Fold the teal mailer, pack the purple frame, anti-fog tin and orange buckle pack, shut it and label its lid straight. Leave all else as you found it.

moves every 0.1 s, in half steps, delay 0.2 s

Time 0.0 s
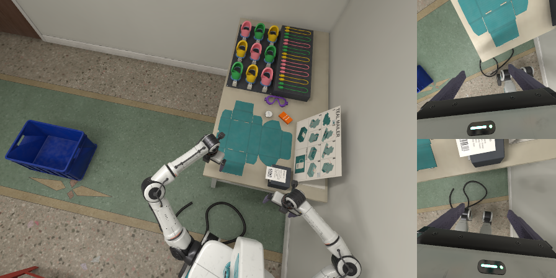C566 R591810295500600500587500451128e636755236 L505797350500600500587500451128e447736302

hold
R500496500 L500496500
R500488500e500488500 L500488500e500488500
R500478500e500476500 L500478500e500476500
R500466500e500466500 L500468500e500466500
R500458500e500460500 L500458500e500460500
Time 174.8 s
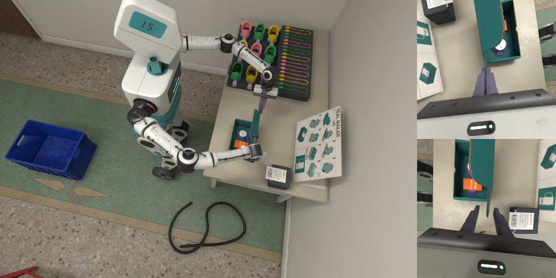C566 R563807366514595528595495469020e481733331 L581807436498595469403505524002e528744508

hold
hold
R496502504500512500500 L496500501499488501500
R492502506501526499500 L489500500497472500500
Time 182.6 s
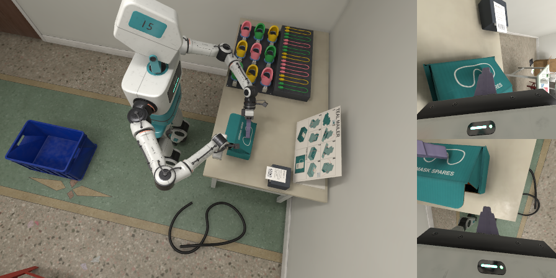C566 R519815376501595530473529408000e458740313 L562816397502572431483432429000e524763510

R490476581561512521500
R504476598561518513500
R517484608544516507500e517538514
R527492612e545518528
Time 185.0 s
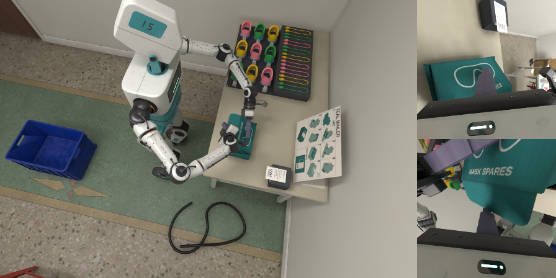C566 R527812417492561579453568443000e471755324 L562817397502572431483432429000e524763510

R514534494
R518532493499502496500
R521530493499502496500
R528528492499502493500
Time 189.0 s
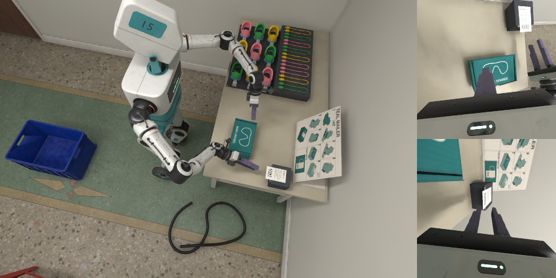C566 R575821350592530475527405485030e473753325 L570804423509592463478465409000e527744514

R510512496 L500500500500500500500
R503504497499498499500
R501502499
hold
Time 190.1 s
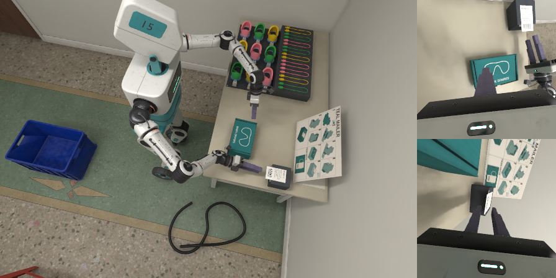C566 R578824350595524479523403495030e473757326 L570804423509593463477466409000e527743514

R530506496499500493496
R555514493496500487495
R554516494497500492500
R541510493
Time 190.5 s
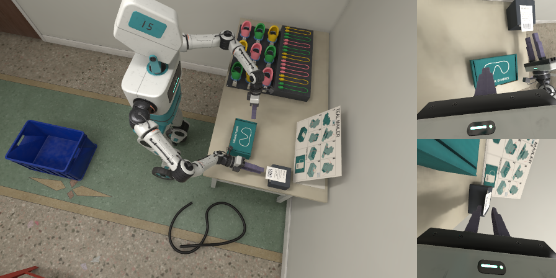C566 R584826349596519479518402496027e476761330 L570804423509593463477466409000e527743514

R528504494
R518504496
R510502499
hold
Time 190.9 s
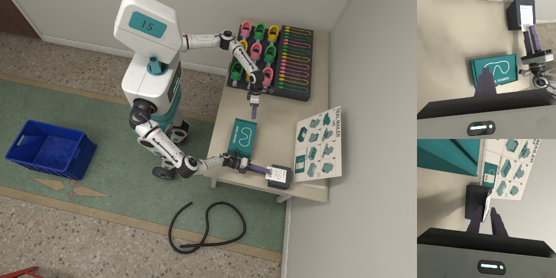C566 R591827347596517479517402496025e479764334 L570804423509593463477466409000e527743514

hold
R500500500500500500475
hold
hold
hold
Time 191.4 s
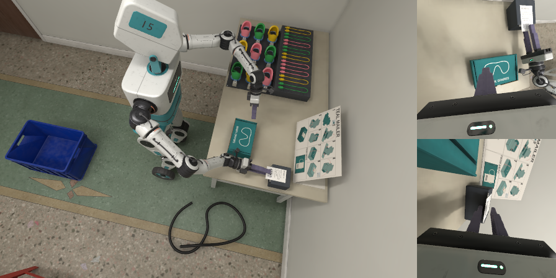C566 R592827347596518479517402496017e479764334 L570804423509593463477466409000e527743514

hold
hold
hold
hold
R496496501e503490497
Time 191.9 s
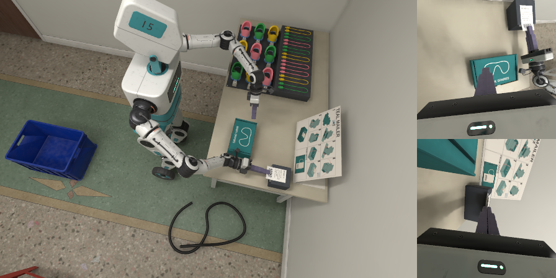C566 R592827347596517479517401496000e479764335 L570804423509593463477466409000e527743514

R489482503e499480487
R476456507e489464472
R466434508 L499498499
R460430525
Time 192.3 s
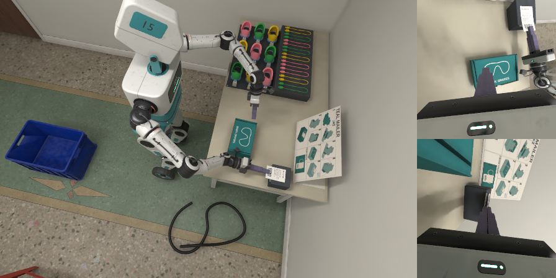C566 R589823348596518479517402496000e478760331 L570804423509593463477466409000e527744514

R455434545
R452450565e500478494
R452466579500502497500e516492513
R453476586e523502523
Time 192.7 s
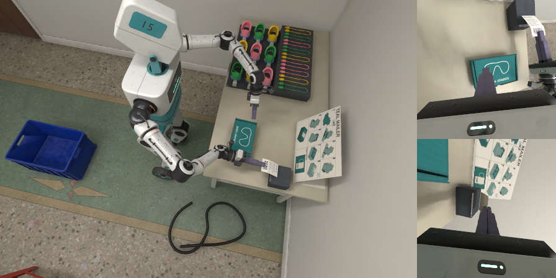C566 R579809357596518479518402496000e475752326 L570804423509593463477466409000e527744513

R453480586500502500500
R449492585500502500500
R445506583500502500500
R443516579e528538548
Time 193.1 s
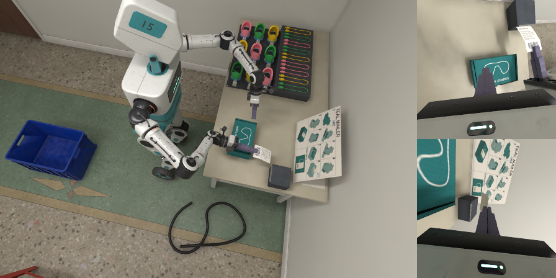C566 R568805376596518478517402496000e480754332 L570804423509593463477466409000e527743513

R440522576e527540552
R439524575500502500500e524548561
R440524573e520550562
R455518559e513540552
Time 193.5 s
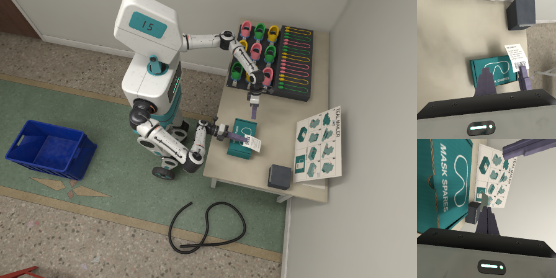C566 R555810393596518476517402496000e485763342 L570804423509593463477466409000e527744513

R469512540e507526535
R484508521
R494504508
hold
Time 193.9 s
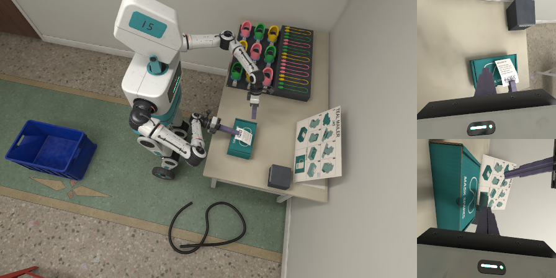C566 R547813403595518476517402496000e487769351 L570804423509593463477466409000e527744513

hold
R503518500500502500500 L497510480507500499510
R504532499500504500500e490530513 L493522456516500499518
R501534499 L489532435521502499500
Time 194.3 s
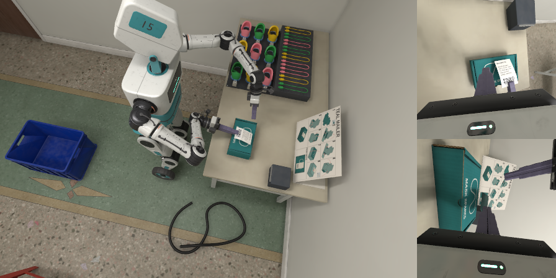C566 R548814403595518475517402496000e487770351 L570805422509593465477468408000e528743511

R497526500 L487538425525502497522
R496522501 L487548425530500499500
R496522501500500500500e487524501 L487552431531500500500
R497518500e483526500 L489546446525502500500
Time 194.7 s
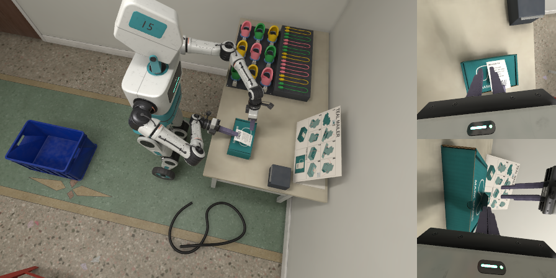C566 R547820403595518474517402496000e485775353 L567813407509598483476486404022e527744485

R497514500e487520499 L492536466520500500500
Re493510499 L496526484
R500502500500500500500 L499524496
L503526500
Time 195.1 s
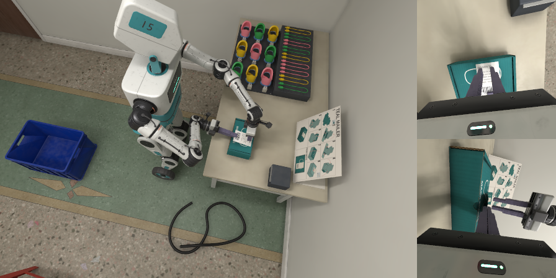C566 R547823403595518474517402495000e483780353 L565822398508600498476500403022e518747462

L503530500
L501524499
R500500500500500500514 L500518500
hold
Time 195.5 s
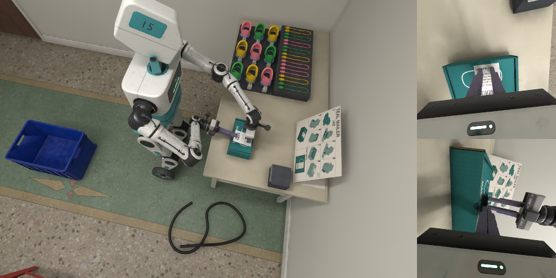C566 R547823403595517474517402495000e483780352 L565827398508600498476500403022e517750461

hold
hold
hold
hold
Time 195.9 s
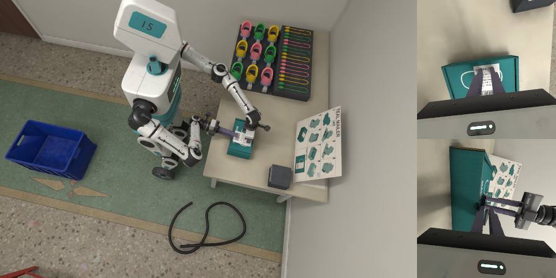C566 R547823403595517474517402495014e483780352 L565828398509600498476500403022e517750461

R499500501
R489498503
R475498506e487516499
R460496506e476528493 L501510501
R455492497500498500500e466528480
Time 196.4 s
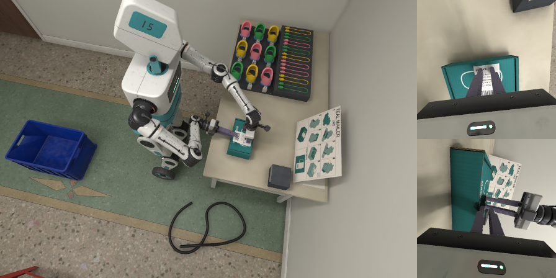C566 R544823404595517474517402495014e481781352 L565828398508600498476500403022e517750461

R453490467500486500500e444512429
R452486432500476500500e425478380 L501506501
R459484408500472500500e420436363 L497494503
R469482401500472500500e411410368 L487482504
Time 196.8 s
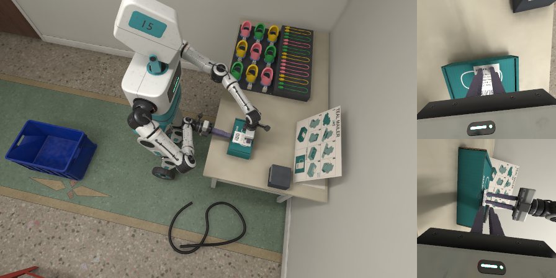C566 R534821397597518483518402497014e470782337 L565828398509600498476500403022e517750461

R479482397500476503500e384408381 L469480508
R485482397500480503500e362418404 L450492513
R490486411500486503500e381432438 L460510511
R493492436500490503500 L480520506
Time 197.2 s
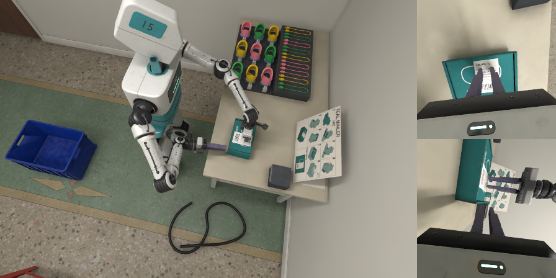C566 R528816375598519502519402500014e445764312 L559825400509600498476500403022e522748469

R497498466 L492522503
R499500487500498500500 L496516501
L499510501
L497508500
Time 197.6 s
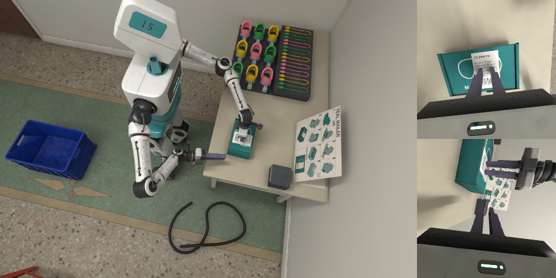C566 R527815366598521507520402501014e434756308 L556828401509600497476500403022e522749471

R501502501 L493494501
L486480503e507482507
L469480508e511478523
L452492514
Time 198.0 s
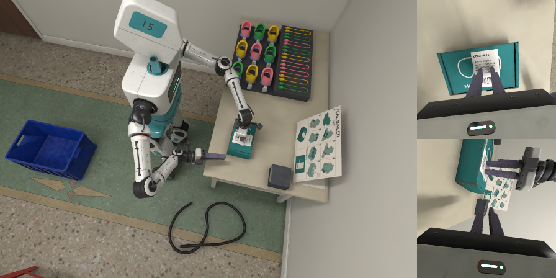C566 R527816366598521507521402501014e434757308 L555826401509600498476500403022e523748472

L460510511
L482522504
L494522500
L497516500
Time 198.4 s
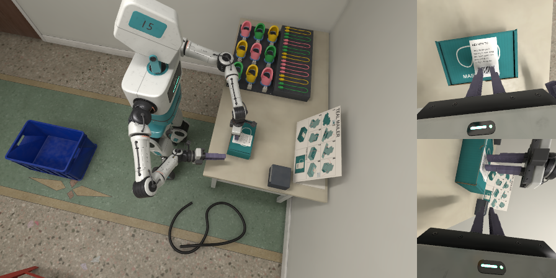C566 R527815366598520507520402501014e434757308 L547827403509600498476500403022e525748477

hold
hold
hold
hold
R501500499500500500540 L500478503
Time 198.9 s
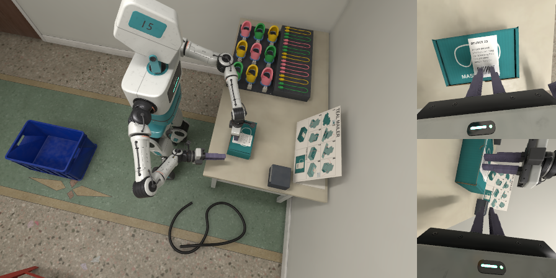C566 R527815366598520507520402501014e434757308 L547828403509600498476500403022e524748477

R501500499500500500540 L501448510499500501528
R500498500500500500540 L517432540492500500500
R499498501500500500540 L527440575486500500540e522468610
R501500501499500501540 L537450599482500501540e517474633
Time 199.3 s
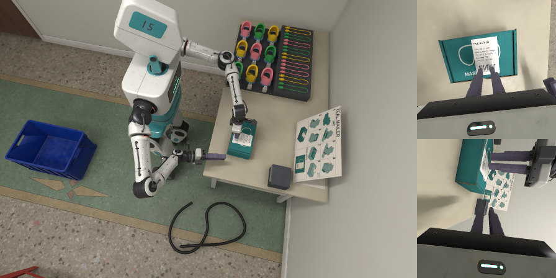C566 R527815366598520507520402501014e434757308 L548819407509600495476497403022e527744483

R500502500499500501540 L538456603480500503540
R500500500500500500540 L538460606480500503540
R500498500501500499540 L537462602480500503540
R500500500500500500540 L530472584484500501540
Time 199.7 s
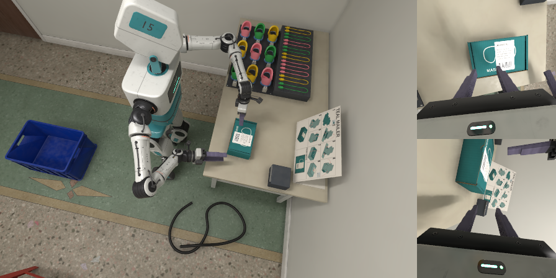C566 R527815366598521507521402502054e434757308 L556809429508598480476483404076e527741514

R500502500500500500540 L520482557490500501531
R500502500500500500540 L510490530
R500502500500500500536 L504496513
R500500500 L503498503500500500500
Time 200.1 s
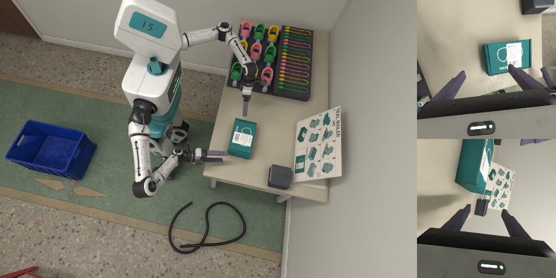C566 R527815366598521507521402502094e434757308 L561804442507596472476474406128e523742529

L501500501
hold
hold
hold
